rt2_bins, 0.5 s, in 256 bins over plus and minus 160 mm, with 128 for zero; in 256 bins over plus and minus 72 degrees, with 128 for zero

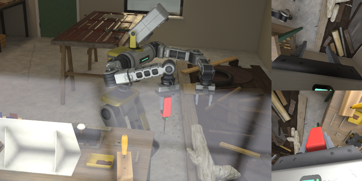R 460 -367 293, 0 1 -100, -57 -82 0, 42. L 512 33 174, 0 0 -100, 90 43 0, 66. Base. Camera 1124 -1750 1027, -48 78 -39, 85 53 3

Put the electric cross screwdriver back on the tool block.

0 120 18 112 127 128 36 182 128 128 128 128 128 128 102 128 128 128
